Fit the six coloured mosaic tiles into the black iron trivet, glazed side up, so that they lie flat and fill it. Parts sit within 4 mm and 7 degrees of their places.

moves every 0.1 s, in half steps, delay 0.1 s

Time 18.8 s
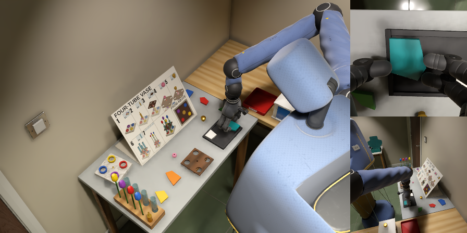C548 R549854550500600500433500426042t500465659i515529660m485530660e641719573

R495502496
R495504496
R498504497t500510495m500494498
R499504498
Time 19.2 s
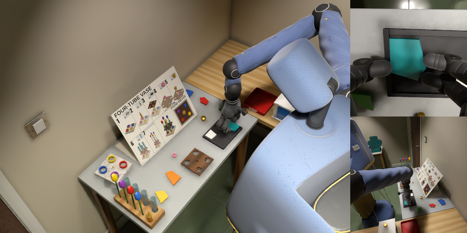C548 R548856549500600500433500426042t500465659i515530660m485530661e640720573

R500504497
R500504497
R500506497
R502506499
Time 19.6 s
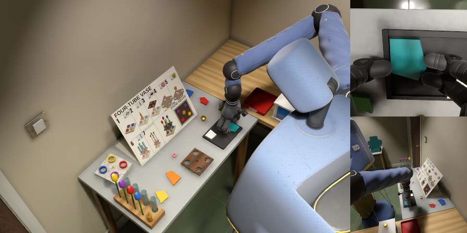C548 R548857549500600500433500426042t500465659i515530661m485531661e640721573

R504504499
hold
hold
hold
